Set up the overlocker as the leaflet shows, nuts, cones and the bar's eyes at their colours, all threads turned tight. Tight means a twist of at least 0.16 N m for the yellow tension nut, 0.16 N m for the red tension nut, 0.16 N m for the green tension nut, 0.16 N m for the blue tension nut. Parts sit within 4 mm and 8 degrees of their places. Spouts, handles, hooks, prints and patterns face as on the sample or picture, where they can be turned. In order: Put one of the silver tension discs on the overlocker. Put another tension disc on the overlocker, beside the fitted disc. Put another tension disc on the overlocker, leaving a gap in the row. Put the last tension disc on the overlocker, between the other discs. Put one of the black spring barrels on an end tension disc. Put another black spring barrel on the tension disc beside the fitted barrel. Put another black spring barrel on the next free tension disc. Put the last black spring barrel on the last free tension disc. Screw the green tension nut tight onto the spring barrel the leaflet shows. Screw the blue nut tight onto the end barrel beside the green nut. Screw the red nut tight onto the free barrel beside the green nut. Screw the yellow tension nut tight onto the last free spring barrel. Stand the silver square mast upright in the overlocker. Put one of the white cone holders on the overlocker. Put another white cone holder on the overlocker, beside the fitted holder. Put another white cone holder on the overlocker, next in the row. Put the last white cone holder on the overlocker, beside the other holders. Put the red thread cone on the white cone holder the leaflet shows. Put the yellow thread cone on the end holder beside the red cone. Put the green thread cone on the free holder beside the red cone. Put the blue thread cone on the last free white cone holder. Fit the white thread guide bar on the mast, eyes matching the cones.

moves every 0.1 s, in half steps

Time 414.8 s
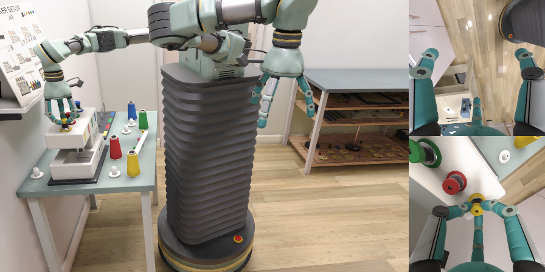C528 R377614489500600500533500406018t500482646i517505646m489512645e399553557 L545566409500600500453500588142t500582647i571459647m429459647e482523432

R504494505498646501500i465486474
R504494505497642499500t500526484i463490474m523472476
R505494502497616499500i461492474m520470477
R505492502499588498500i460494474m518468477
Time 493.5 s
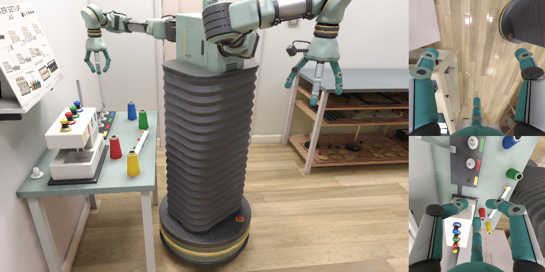C528 R381591584500600496598500479038t500473646i524514646m477513646e384548655 L580566448500600500432500574142t500582647i571459647m429459647e513523453

R529388478
R524412483
R515446490
hold
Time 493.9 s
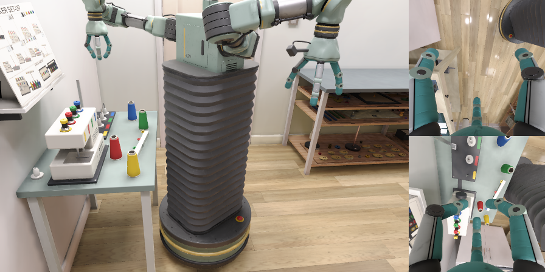C528 R385575581500600497598499479038t500473646i524514646m477513646e383539649 L580566448500600500432500574142t500582647i571459647m429459647e513523453

hold
hold
hold
hold
B501501501
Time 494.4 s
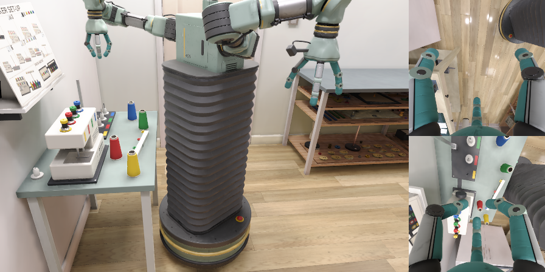C528 R385574581500600497598499479038t500473646i524514646m477513646e383538649 L580566448500600500432500574142t500582647i571459647m429459647e513523453

B506508504
B515520511
B524533518
B529540523
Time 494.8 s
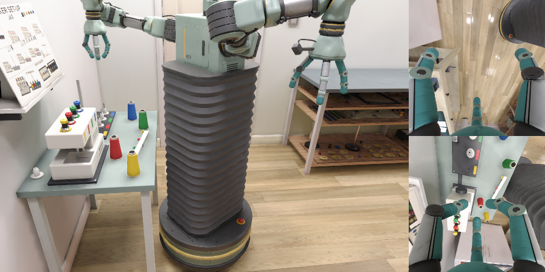C528 R385574571500600496598499481038t500473646i524514646m477513646e382538636 L584565444500600499430501572142t500582647i571459647m429459647e518524445

B530541523
B526535520
B517523513
hold
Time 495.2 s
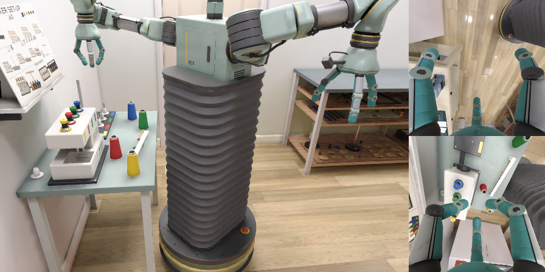C528 R390574541500600498599500487038t500473646i524514646m477513646e381538612 L595568425500600502427499568142t500582647i571459647m429459647e528523428

hold
hold
hold
hold
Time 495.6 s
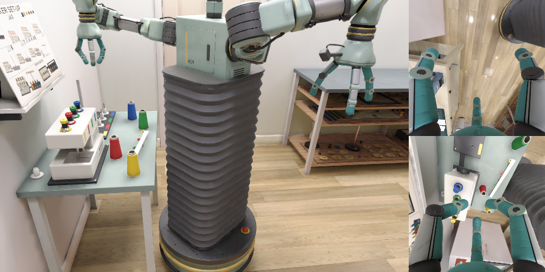C528 R389574547500600496599499487038t500473646i524514646m477513646e381538613 L594565431500600499427500568142t500582647i571459647m429459647e527523428

hold
hold
hold
hold
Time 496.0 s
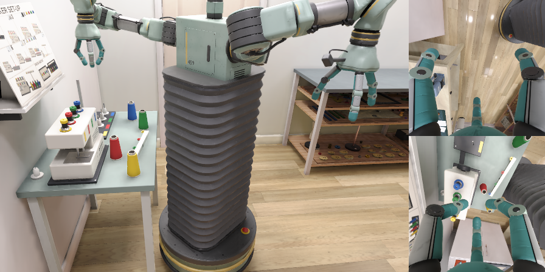C528 R389574543500600497599499487038t500473646i524514646m477513646e381538612 L595567427500600501427499568142t500582647i571459647m429459647e528523428

hold
hold
hold
hold
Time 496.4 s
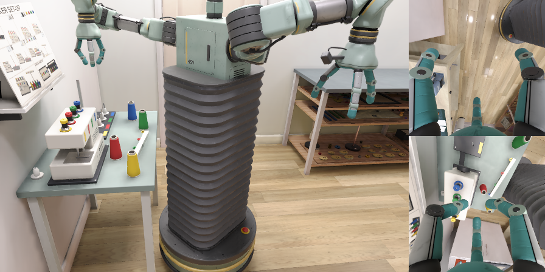C528 R389574545500600497599499487038t500473646i524514646m477513646e381538612 L595566428500600500427500568142t500582647i571459647m429459647e528523428

R502500500 L502502500
R502508502e500512498 L502508502e498512500
R502522504e500526498 L502522504e498528500
R502540504e500544496 L502540504e496546500
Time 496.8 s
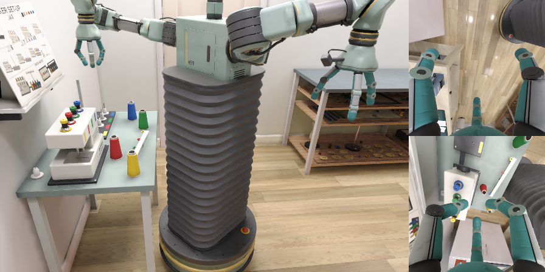C528 R389576544500600497599499487038t500473646i524514646m477513646e381540612 L595568428500600500427500568142t500582647i571459647m429459647e528525428

R502556502e498558496 L502556502e496560500
R502568502e498566498 L502568502e496570498
R502568500e498566498 L502568502e496570498
R502560502e498562498 L502562502e496566498
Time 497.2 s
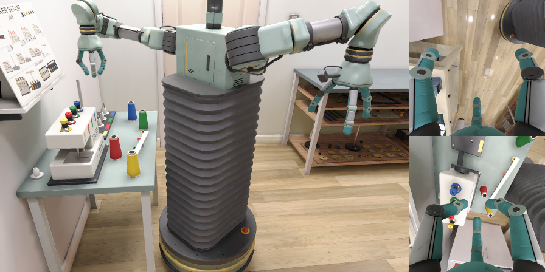C528 R389586544500600497599499487038t500473646i524514646m477513646e381550612 L595578428500600500427500568142t500582647i571459647m429459647e528535428

R502552502e498556496 L502554502e496558500
R502548504e500554496 L502550502e496556500
R502552502e500556496 L502552502e496556500
R500552502e500556496 L500552502e496558500
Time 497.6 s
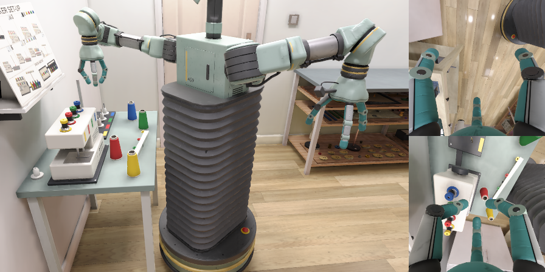C528 R389595544500600497599499487038t500473646i524514646m477513646e381559612 L595588428500600500427500568142t500582647i571459647m429459647e528544427

R500552500e498556496 L500552502e496558500
R500548502e500554496 L500548502e496554500
R502546502e500550496 L502546502e496550502
R502536502e500546494 L502536502e496542504
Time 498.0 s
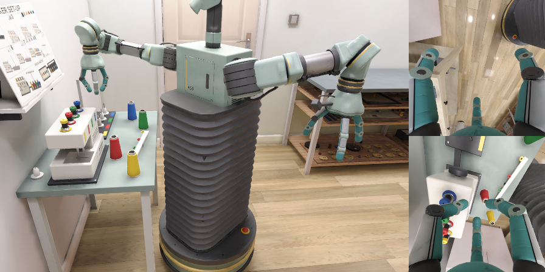C528 R389604544500600497599499487038t500473646i524514646m477513646e381568612 L595596428500600500427500568142t500582647i571459647m429459647e528553428

R502522502 L502524502
hold
hold
hold
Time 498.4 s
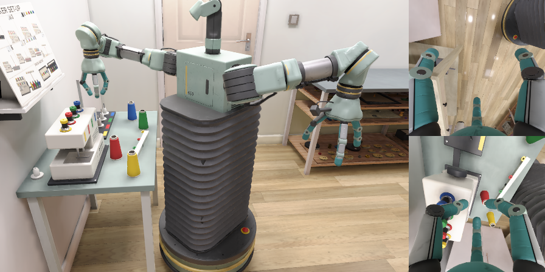C528 R389607544500600497599499487038t500473646i524514646m477513646e381571612 L595599428500600500427500568142t500582647i571459647m429459647e528556428

hold
hold
R487510515494508498500
R469522532486516497500
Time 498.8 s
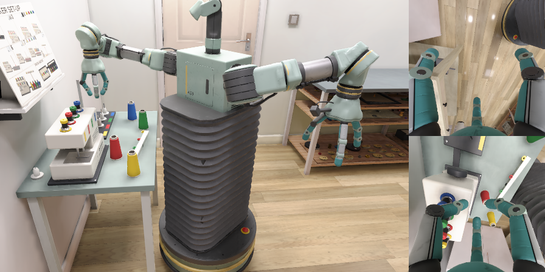C528 R388608545501600495599499485038t500473646i524514646m477513646e381572613 L595599428500600500427500568142t500582647i571459647m429459647e528556428

R443542557474528495500
R424558576464536492500
R414572582460540492500
R410580578457542490500
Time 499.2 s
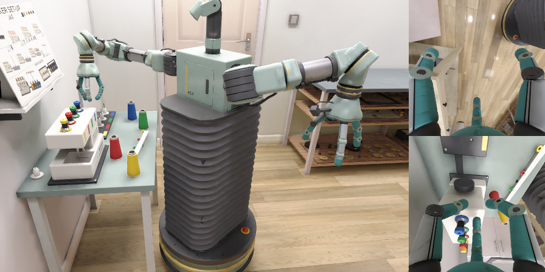C528 R376618555503597476594489467038t500473646i524514646m477513646e389580632 L595599428500600500427500568142t500582647i571459647m429459647e528556428

R411590560457540490500
R408600547459540488500
R403602529461536484500
R397598517467532480500
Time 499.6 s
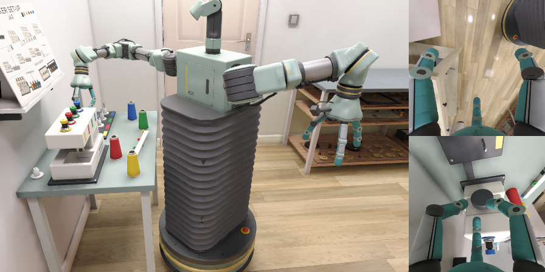C528 R361633562503589454583472452038t500473646i524514646m477513646e399581647 L595599428500600500427500568142t500582647i571459647m429459647e528556428

R390586499477526475500
R391574485487522471500
R410556470493516474500 L502498500
R434540461495512482500
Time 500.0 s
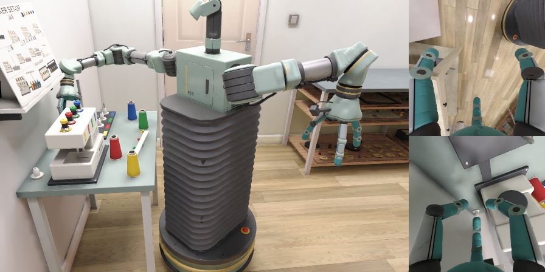C528 R344645560511584446572456446038t500473646i524514646m477513646e392586638 L595599428500600500427500568142t500582647i571459647m429459647e527556428

R460526450492512498500
R473520441487514511500
R483516439483514517500
R487514447483514517500
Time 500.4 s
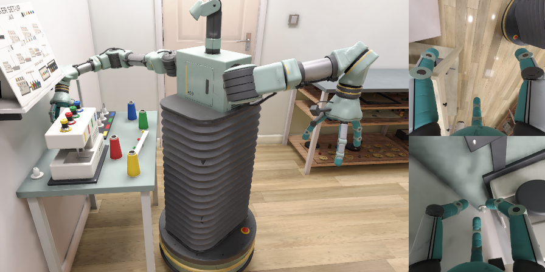C528 R339649550504580440569455444038t500473646i524514646m477513646e389589632 L595599428500600500427500568142t500582647i571459647m429459647e528556428

R492508464487510513500
hold
R500498494
hold
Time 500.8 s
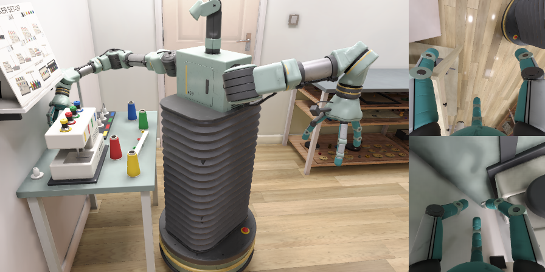C528 R337650547498577436569455444038t500473646i524514646m477513646e389590632 L595599428500600500427500568142t500582647i571459647m429459647e528556428

hold
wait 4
Re498512494
hold
hold
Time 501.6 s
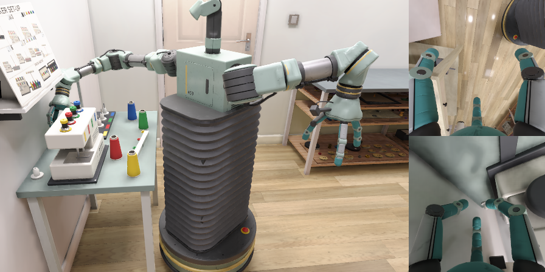C528 R338650547498577436569455444038t500473646i524514646m477513646e389591632 L595599428500600500427500568142t500582647i571459647m429459647e528556428

hold
hold
hold
R499502488494502502500
R497506474490506506500
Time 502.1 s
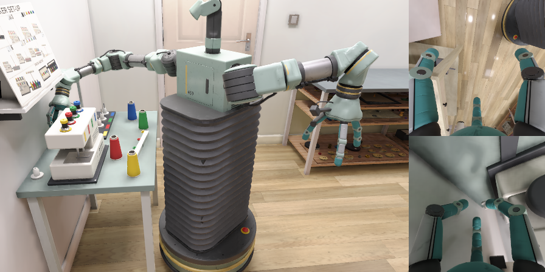C528 R337651546498576435569455444038t500473646i524514646m477513646e389592632 L595599428500600500427500568142t500582647i571459647m429459647e528556428

R496510460484508509500
R494510452483508513500
R495510446479508515500
R495512440477506517500
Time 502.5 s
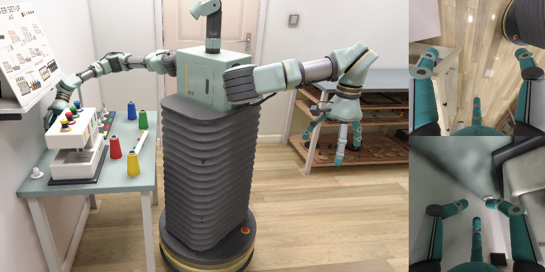C528 R336653538490569428570454445038t500473646i524514646m477513646e389594630 L595599428500600500427500568142t500582647i571459647m429459647e528556428

R497512436475504519500
R499510434475500521500
R501508436479498519500
R503506442485496515500
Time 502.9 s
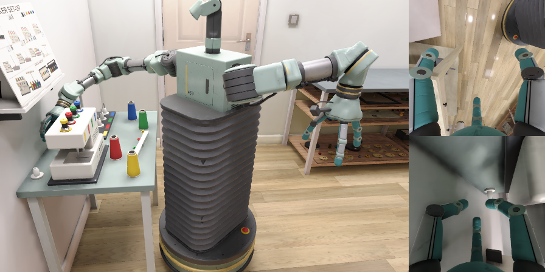C528 R335655527483558420575455451038t500473646i524514646m477513646e388599627 L595599428500600500427500568142t500582647i571459647m429459647e528556428

R503504448490496508500
R506502452494496506500
R506502456498496502500
R508502458500496500500
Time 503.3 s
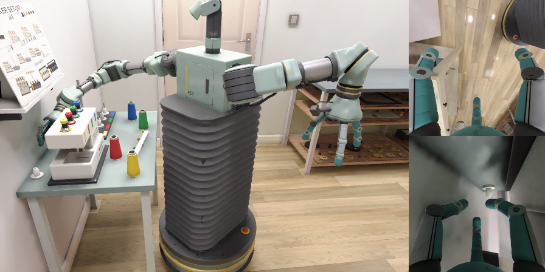C528 R336655519483555418577456455038t500473646i524514646m477513646e387603622 L595599428500600500427500568142t500582647i571459647m429459647e528556428

R506500460504496498500
R508502460506496496500
R508500460508496496500
R508502460510496494500e482498451
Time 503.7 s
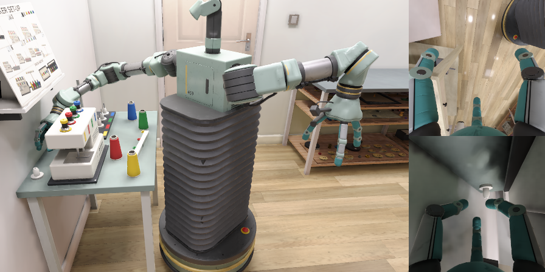C528 R337656512486557419577455455038t500473646i524514646m477513646e385605616 L595599428500600500427500568142t500582647i571459647m429459647e528556428

R508502460510498492500e482494451
R508502460512498491500
R508502460513498489500
R508500460513498489500
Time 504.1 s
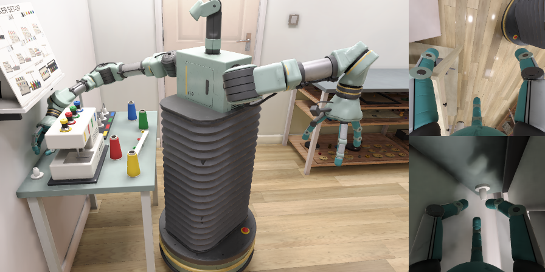C528 R338657505491563423576454453038t500473646i524514646m477513646e382604609 L595599428500600500427500568142t500582647i571459647m429459647e528556428

R510502459513500487500
R510502459515500487500
R510502459515500487500
R508504460517500487500
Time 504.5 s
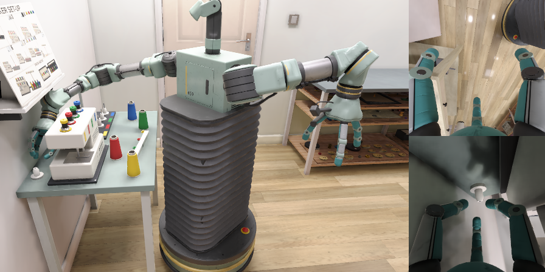C528 R339658499496570429572453449038t500473646i524514646m477513646e380603600 L595599428500600500427500568142t500582647i571459647m429459647e528556428

R508506460517502487500
R506506458517504487500
R506506462517506487500
R502506466518510491500
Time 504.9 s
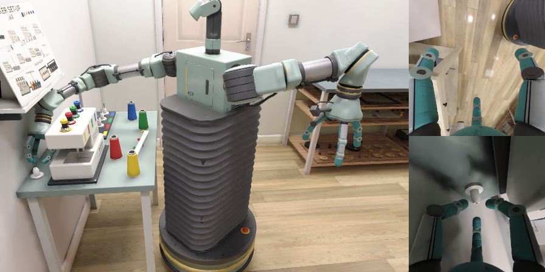C528 R340660492500577436568453443038t500473646i524514646m477513646e379602589 L595599428500600500427500568142t500582647i571459647m429459647e528556428

R501506478514512495500
R498506490508512502500
R498502500504510504500
hold
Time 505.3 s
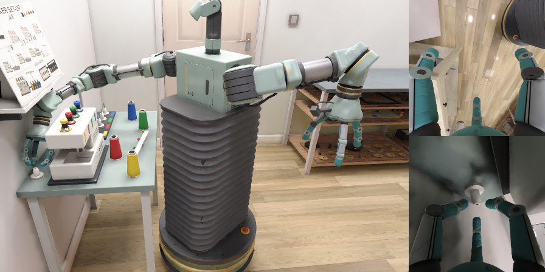C528 R340661490496580440564456437038t500473646i524514646m477513646e378600584 L595599428500600500427500568142t500582647i571459647m429459647e528556428

hold
R502498502500500500500
hold
hold
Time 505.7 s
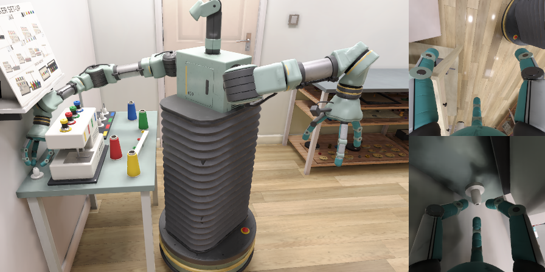C528 R339662490496580440564456437038t500473646i524514646m477513646e378600584 L595599428500600500427500568142t500582647i571459647m429459647e528556428

hold
hold
hold
R502498504
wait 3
R502504500508496504500
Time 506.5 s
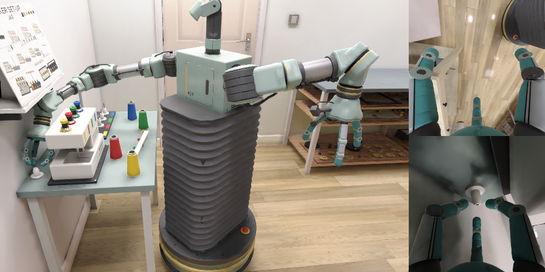C528 R340662490496580440564456437038t500473646i524514646m477513646e378600585 L595599428500600500427500568142t500582647i571459647m429459647e528556428

R502512496516490505500
R504520492524484509500
R503524488529482511500
R504526490529482513500
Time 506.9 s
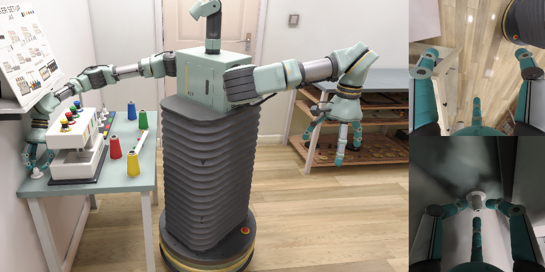C528 R340666489497587451571467437038t500473646i524514646m477513646e379600578 L595599428500600500427500568142t500582647i571459647m429459647e528556428

R504524490527484511500
R502516494516488507500
hold
R502500502502498502500
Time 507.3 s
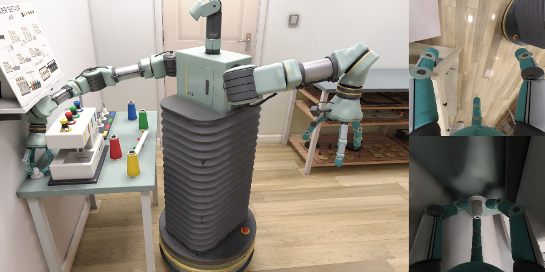C528 R340669488496591459576476439038t500473646i524514646m477513646e380600570 L595599428500600500427500568142t500582647i571459647m429459647e528556428

hold
hold
hold
Rt500508500i493496500m507496500
Rt500512500i490494500m510494500
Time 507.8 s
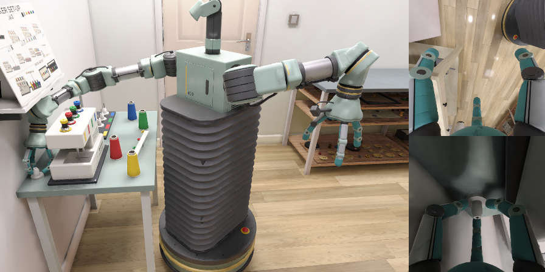C528 R340669488496591459576476439036t500474647i523513646m477513646e380600571 L595599428500600500427500568142t500582647i571459647m429459647e528556428

Ri490494500
Rt500503499i495497498m505497498
Rt500506497i492495496m509495496
Rt500509495i489494493m512493493
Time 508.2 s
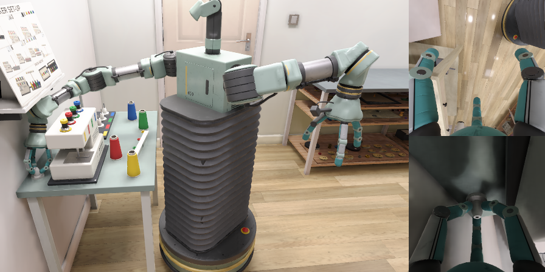C528 R340669488496591459576476439019t500482646i516508646m484509646e380600571 L595599428500600500427500568142t500582647i571459647m429459647e528556428

Ri489494495
hold
Ri489494495
hold
